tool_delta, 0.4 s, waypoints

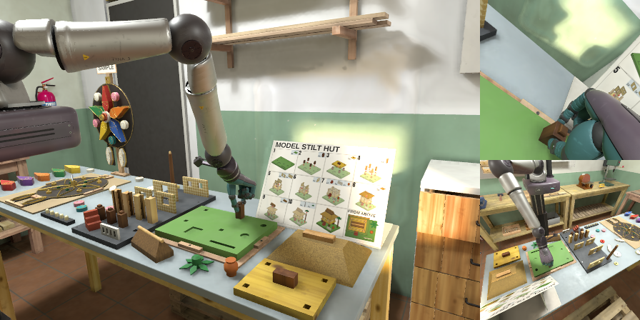R -19 406 1032, 2 100 1, 55 -1 84, 8, tips 15 31 124, 15 63 125, 7 45 62, -10 43 56, -22 42 51. Base. Camera 455, -1 23 97, 100 4 0

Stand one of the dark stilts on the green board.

R500500500500500500515t500487500i500512500m500499505r500499502l500500503 B500500500
